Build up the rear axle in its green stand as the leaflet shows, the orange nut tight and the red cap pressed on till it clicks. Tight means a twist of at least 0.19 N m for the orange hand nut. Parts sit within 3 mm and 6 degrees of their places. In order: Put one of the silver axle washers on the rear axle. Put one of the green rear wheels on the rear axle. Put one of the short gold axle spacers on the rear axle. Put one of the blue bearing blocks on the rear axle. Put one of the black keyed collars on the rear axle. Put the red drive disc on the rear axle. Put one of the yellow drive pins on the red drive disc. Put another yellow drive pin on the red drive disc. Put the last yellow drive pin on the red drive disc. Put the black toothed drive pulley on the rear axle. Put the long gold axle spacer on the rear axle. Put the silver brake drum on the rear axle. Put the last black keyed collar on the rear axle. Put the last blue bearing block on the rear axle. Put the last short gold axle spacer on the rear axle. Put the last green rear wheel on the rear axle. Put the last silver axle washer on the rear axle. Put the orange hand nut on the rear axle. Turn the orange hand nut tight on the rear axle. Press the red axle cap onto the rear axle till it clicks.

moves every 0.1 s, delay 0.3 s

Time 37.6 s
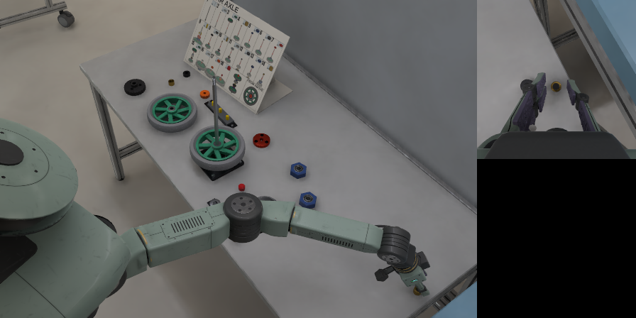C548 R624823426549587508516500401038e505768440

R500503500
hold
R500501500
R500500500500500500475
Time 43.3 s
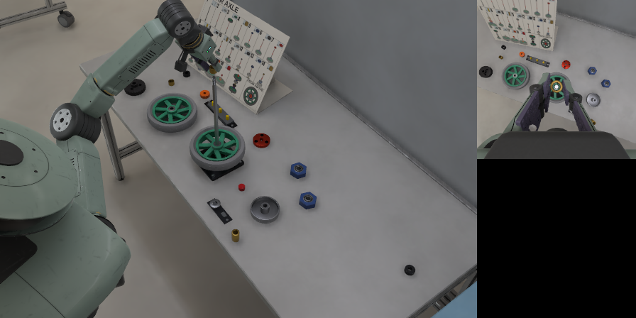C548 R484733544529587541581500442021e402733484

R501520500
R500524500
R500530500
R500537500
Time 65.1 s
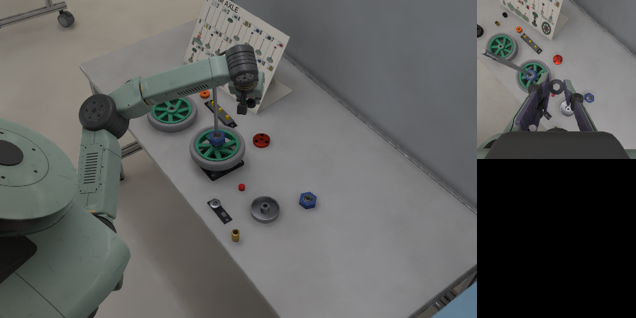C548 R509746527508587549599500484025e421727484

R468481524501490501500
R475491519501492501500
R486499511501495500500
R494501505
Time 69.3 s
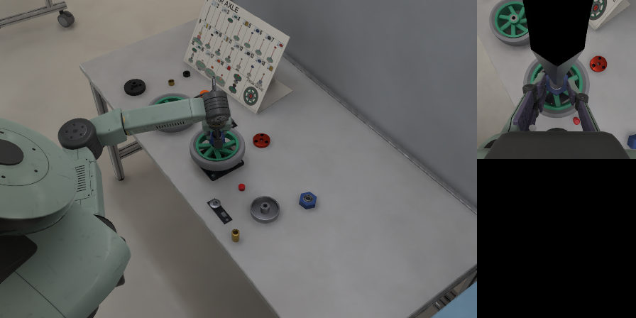C548 R486793539496587550600500509040e401749487

R546505520500498500500
R546508524500498500500
R541513527
R536519531501499500500
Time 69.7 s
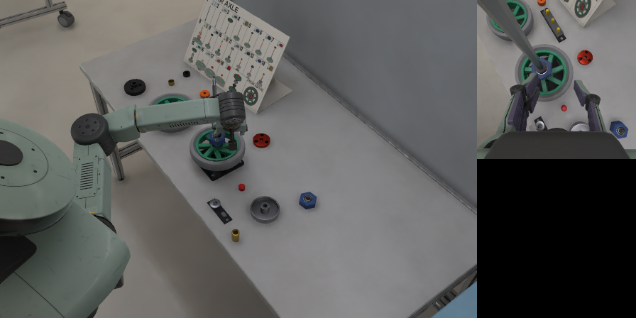C548 R498789535495587550599500510068e412748489

R528525534501498500500
R522530535
R513534535501499499500
R506535533
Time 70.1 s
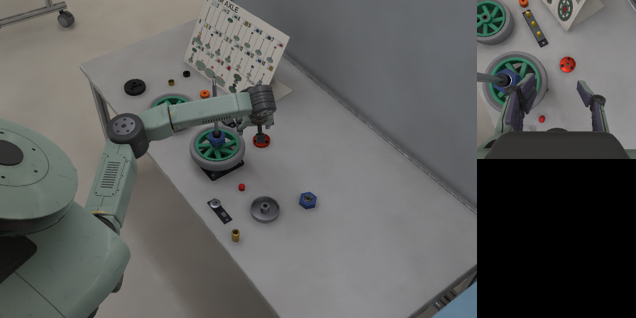C548 R517796548493587549599501513074e439751489

R500531527501499499500
R498524520
R498513512
hold
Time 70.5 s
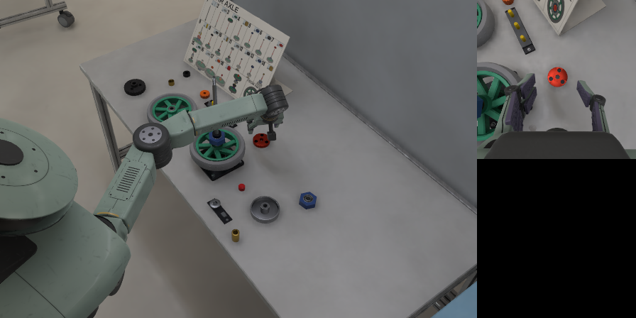C548 R522809561492587548599501515074e448756487

R499500501501500500500
hold
R500502500
R500511501
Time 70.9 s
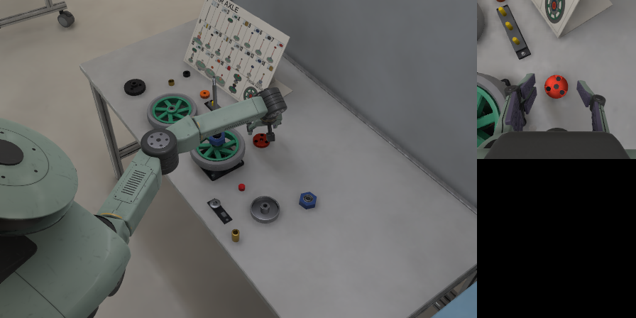C548 R521815566492587549599500516074e451760487

R500520501
R500525501
R500525500
R500520500e499514498
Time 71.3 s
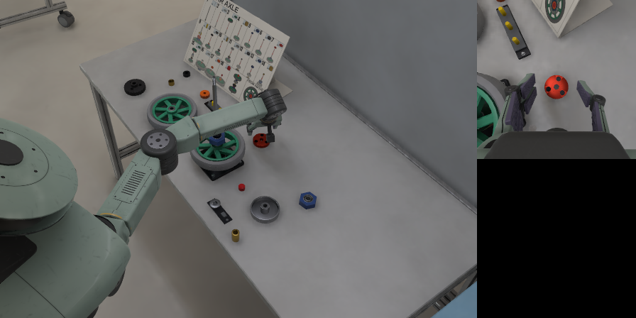C548 R521818567492587549599500516074e451762486

R500512500
R499506500
R500503500
hold
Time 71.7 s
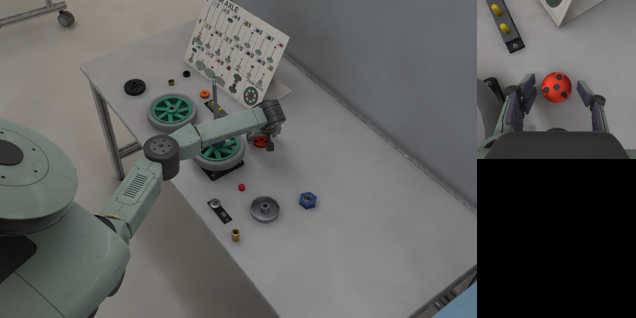C548 R521827567492587549599500516074e452767486

hold
R500500500500500500476
hold
hold
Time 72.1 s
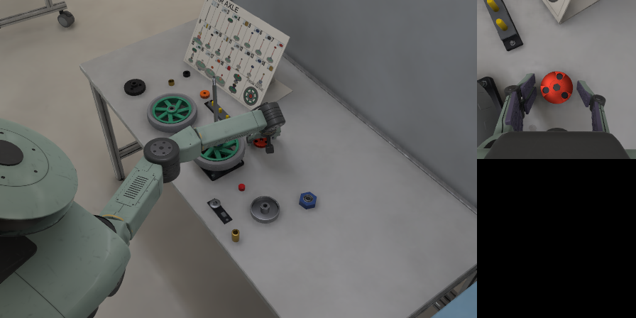C548 R521829567492587549599500516074e452767486

hold
hold
hold
hold
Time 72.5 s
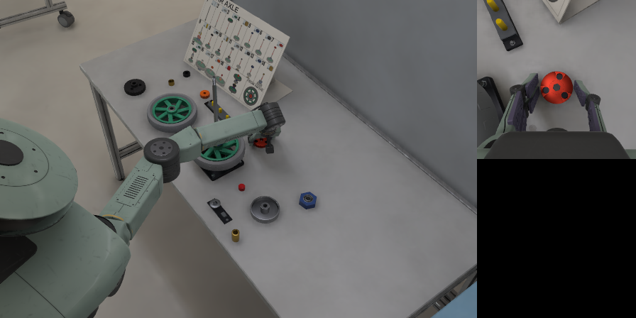C548 R521829567492587549599500516060e452767486

hold
R500498500
R499488500500501500500
R498474499500502500500
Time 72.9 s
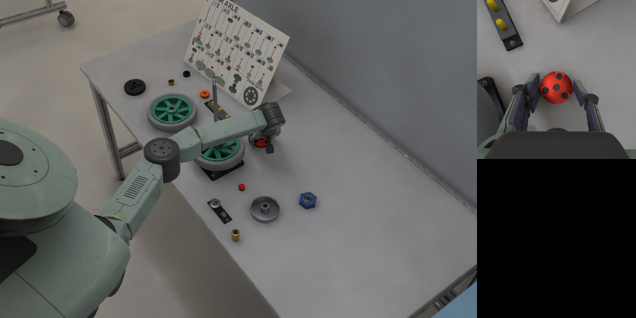C548 R521829567492587549599500516060e452767486

R495461497500505500500
R492453495500509500500
R489448495500511500500
R489447495499511500500
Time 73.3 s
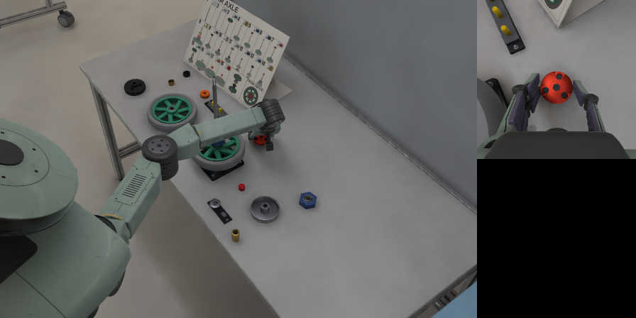C548 R521821566493587550599500514059e448762487

R490447494499511500500
R490447494500512500500
R489447494500512500500e480479500
R489447494499512500500
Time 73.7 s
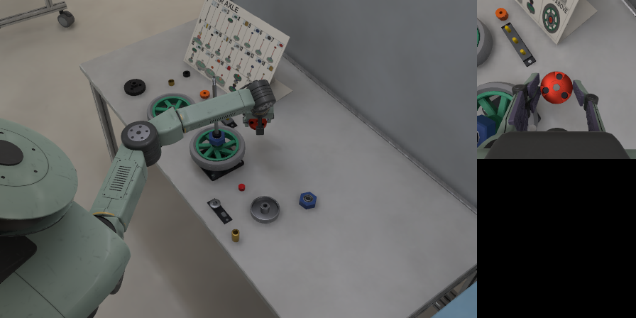C548 R517802564500586550600500500059e438754489

R489447494500512500500
R490448494500511500500
R489447494500511501500
R487447493500512501500
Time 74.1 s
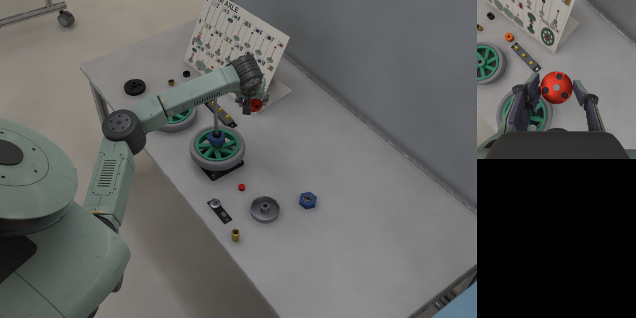C548 R512776561510587549598500480059e427741489

R485450491500512500500
R482450490500512500500
R477453487500513500500e482486494
R473459484500514500500e476490494
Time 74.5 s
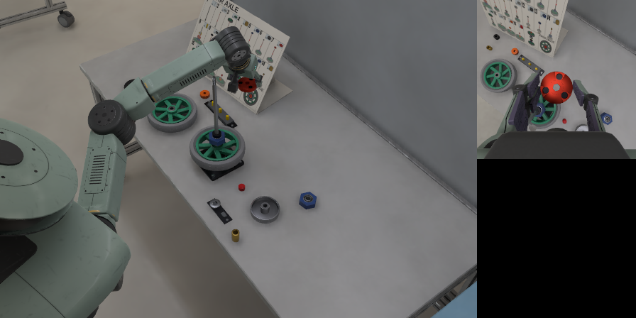C548 R507754558518587547593500463059e422731486

R466471481499514500500
R462483479499512500500
R469498482500509500500
R478508488499506500500
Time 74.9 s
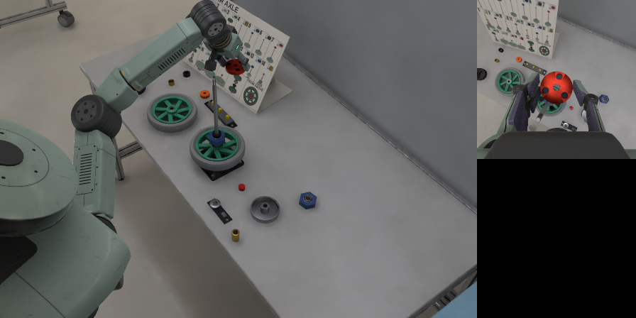C548 R496735552527586542584500445059e411726483

R490510494
R497505498
hold
hold
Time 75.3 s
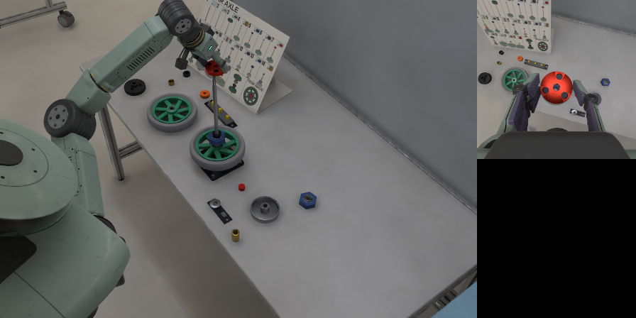C548 R484734545533586538577500436059e399729481

R500507501
R500514501
R500518501
R500517501500501500500
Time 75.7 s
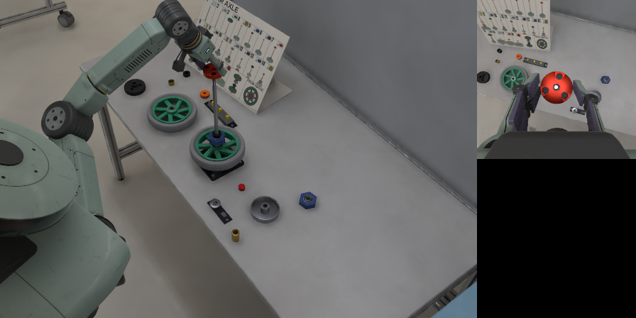C548 R484735545532587538577500436059e399730482

R500518500
R500520500
R500522500
R500525500
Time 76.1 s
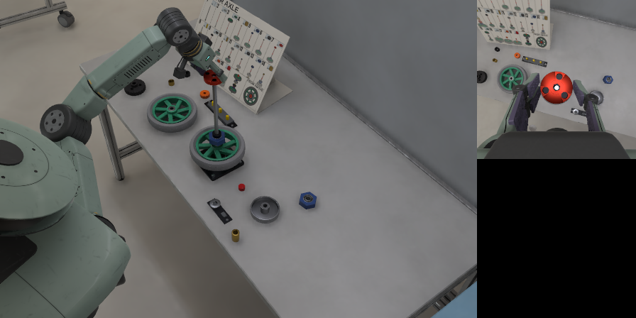C548 R484741545532587538576500435059e397733482

R499532500
R500541500
R500548500e489531501
R500549500
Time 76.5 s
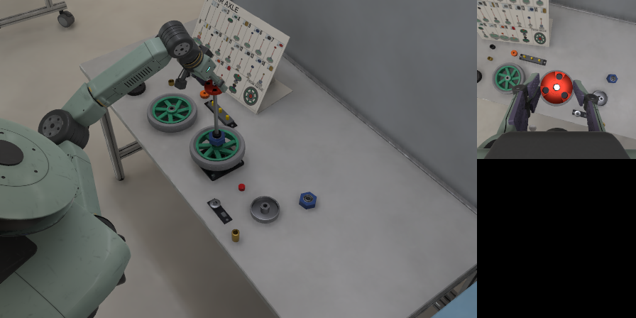C548 R484753545532587538576500435059e393741483

R500549500500500500500
R500550500
R500545500
R500539499
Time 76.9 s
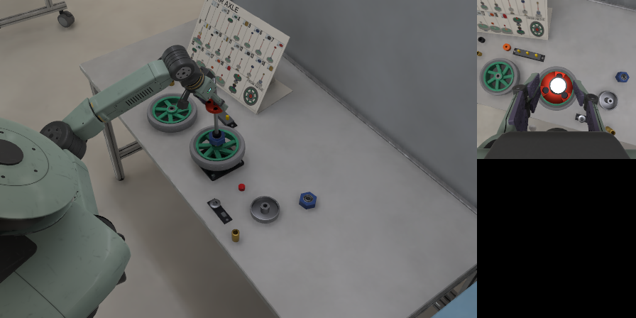C548 R484773545533587538576500435059e389753483

R499528500
R499518500
R500509500
hold
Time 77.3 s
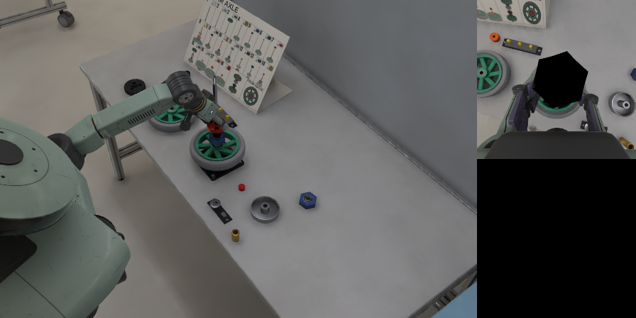C548 R484790545533587538576500435059e386761482

hold
R500501500500500500512
hold
hold
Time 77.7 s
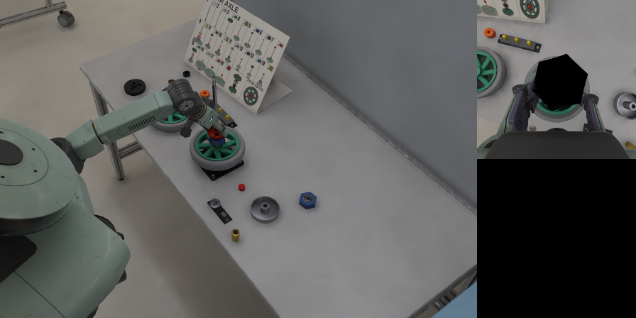C548 R484795545533587538576500435059e386763482

hold
R500499500
R496492496
R491484490
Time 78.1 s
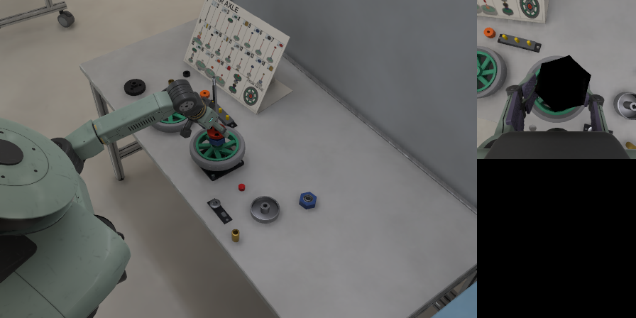C548 R484795545533587538576500435072e386763481

R484481482e484496492
R480484477
R481488478
R486492484
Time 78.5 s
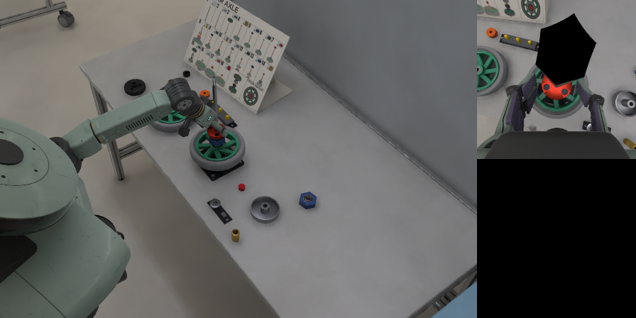C548 R482792543533587538576500435072e384762481

R493496492
hold
hold
hold
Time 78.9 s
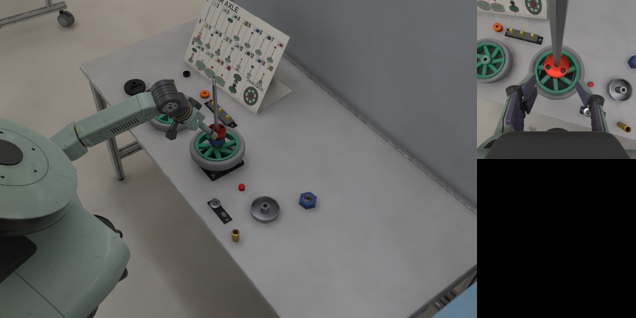C548 R475786534533586539576500435072e376761476

B500501500
B502504500
B504509500
B506514500
B508519500
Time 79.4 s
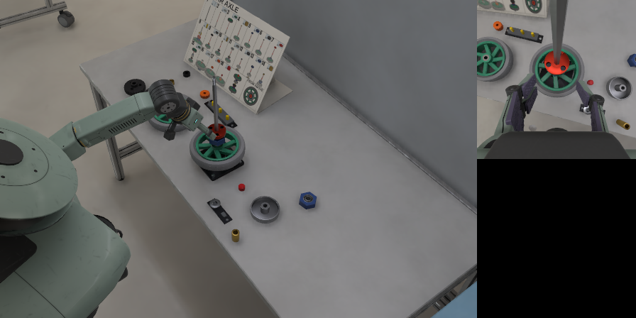C548 R474786534533587538576500435072e375760476

B510523500
B511526500
B513529500
B514533500
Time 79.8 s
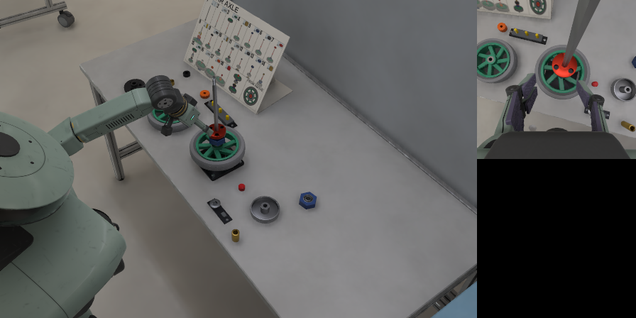C548 R471786539533587538576500435072e372760481

B516537499
B517539499
B518541500
B518541500
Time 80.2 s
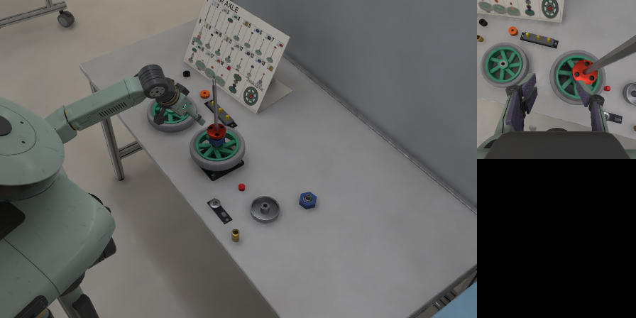C548 R463786553533587538576500435072e363760497

B518543500
B518543500
B518543500
B519542500
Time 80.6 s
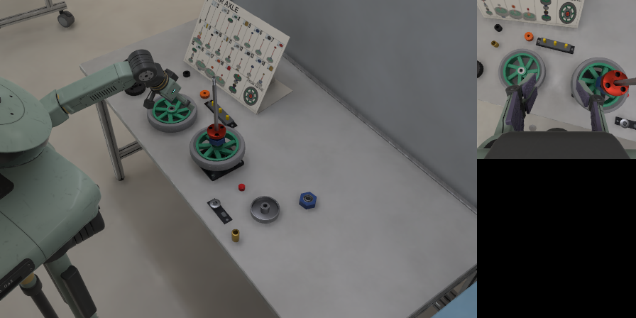C548 R455786567533587538576500435072e356760510

B518541499
B517540499
B516538500
B516536500
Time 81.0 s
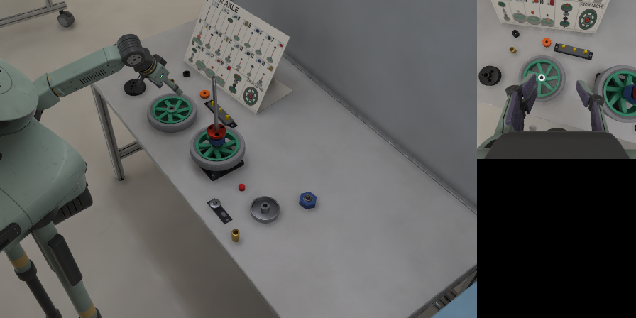C548 R444786585533587538576500435072e345760527

B514532500
B512529500
B511525500
B509521500
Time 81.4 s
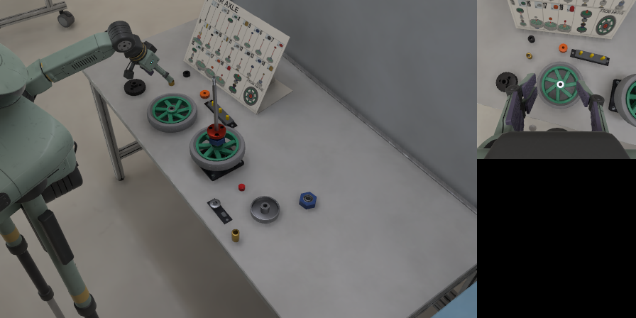C548 R435786601533587538576500435072e336760543

B507517500
B505512500
B504508500
hold
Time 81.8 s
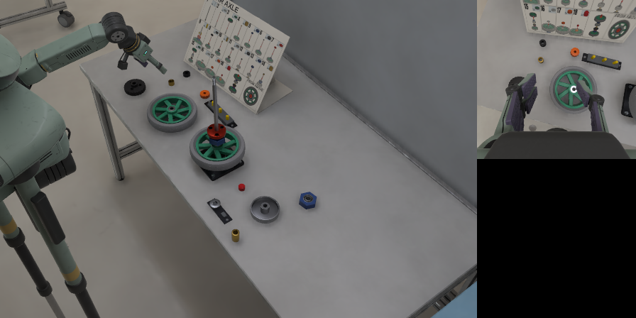C548 R429786611533587538576500435072e330760554

hold
hold
hold
hold
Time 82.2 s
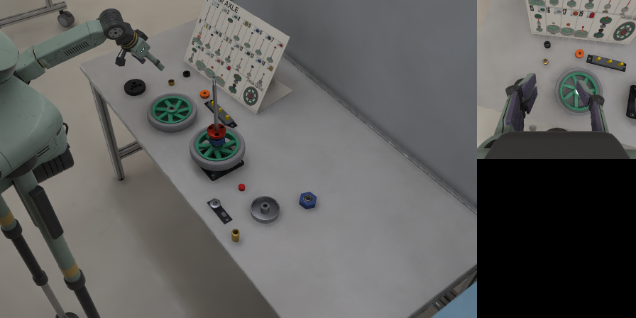C548 R427786615533587538576500435072e328760557

R513505493499499501460
R526511485498497502460
R536516483498496502460
R540518486498496502460
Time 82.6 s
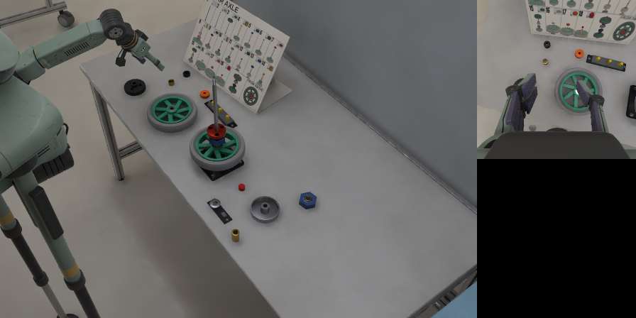C548 R427786614533587538576500435072e328760557

R542519487497497502466
R542519487497497502500
R541519487497497502500e541504513
R542519488497496502500e544505512
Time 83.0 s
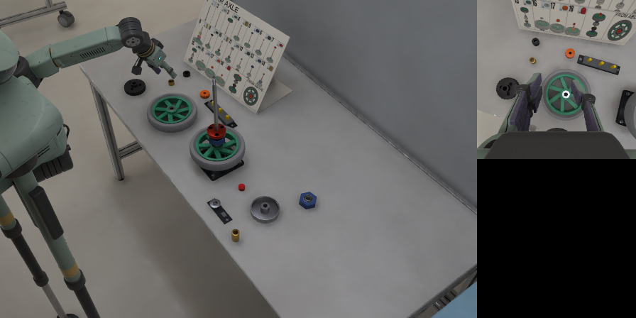C548 R444793608528589536579500439044e343759565

R543519487497496502500
R541518487497497502500
R540517487497497502500
R539518488497497502500
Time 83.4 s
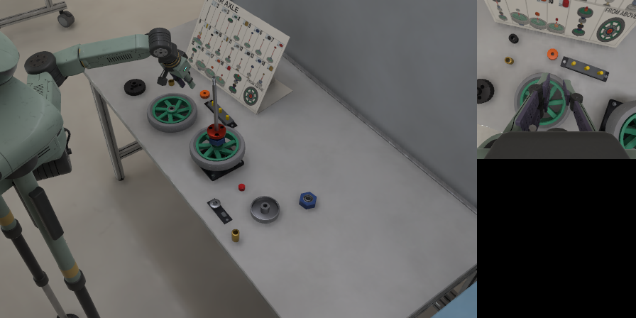C548 R462802603523592533583500444023e362760570

R532515491498497501500e535507500
R522510493e523508499
R512505496
R503502499500500500500
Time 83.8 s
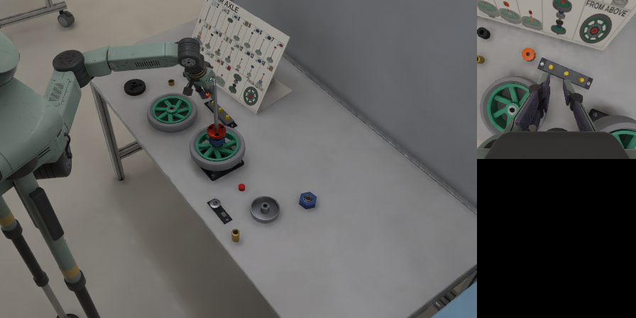C548 R479809597518594530585500448023e380762571

R500500500
R500499500
hold
hold
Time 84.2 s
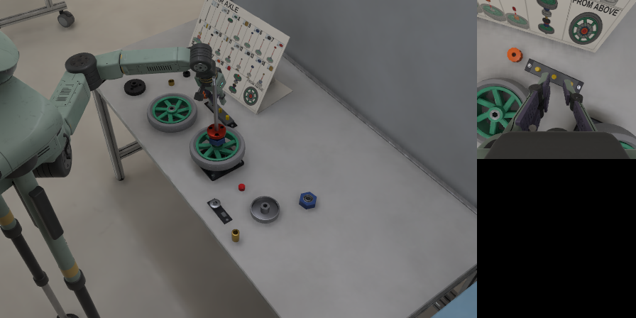C548 R484812596517594529586500449023e383763571

hold
R500500499
hold
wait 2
R500510503
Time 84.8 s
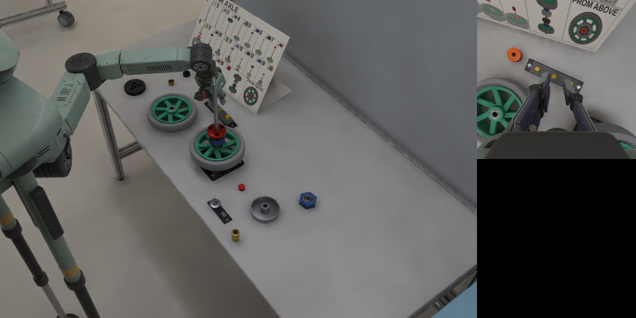C548 R484811596517594529586500449023e383763571

R499521506
R498527506
R499525503
R500518501
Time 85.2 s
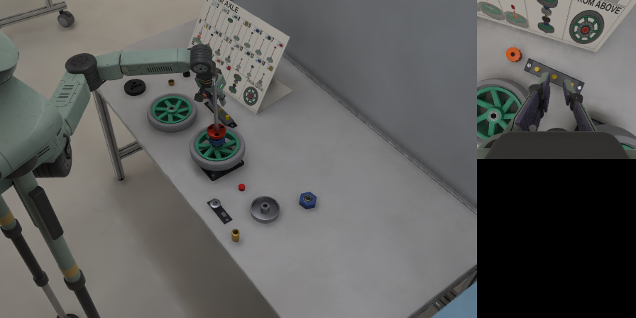C548 R484814597517594529586500449023e383763571

R500512500
R500505500
hold
R500500500
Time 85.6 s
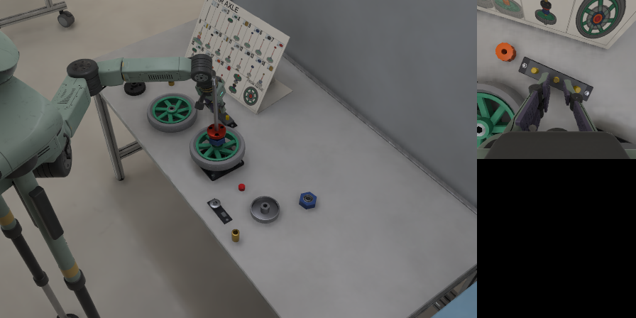C548 R483824598517594529586500449023e383768571

hold
hold
R500501500
R500502500500500500476
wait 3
